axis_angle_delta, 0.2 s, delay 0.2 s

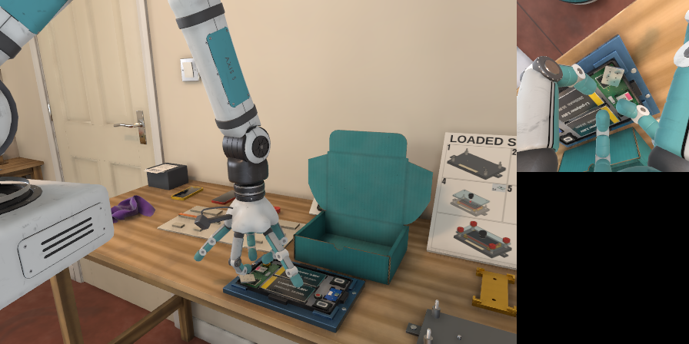R 417 -211 54, 0 -2 -100, 98 -20 0, 35, tips 0 -26 132, 112 -37 129, 15 20 132, -15 21 132, -113 -37 129. Base. Camera -210 -449 442, 91 32 -27, 32 -95 -4

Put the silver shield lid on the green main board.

position: -0.5 0.6 0.0; rotation: 0.06 0.00 -1.00 31.3; gripper: 3.9; thumb: 0.0 -0.2 0.0; index: 0.0 0.1 0.0; middle: 0.1 0.2 0.0; ring: -0.2 0.2 0.0; little: 0.0 0.0 0.1
base: 0.0 0.0 0.0
